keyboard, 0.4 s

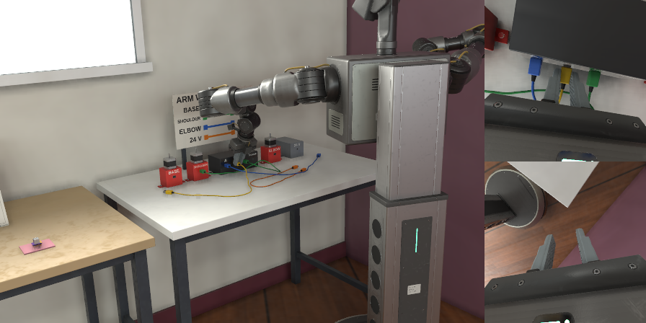R 682 424 2127, -14 99 2, 12 0 99, 36. L -44 585 2138, -26 89 38, 82 0 57, 16. Base. Camera 636, -1 26 96, 100 4 0

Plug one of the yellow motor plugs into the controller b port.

L> a5 w7 x16
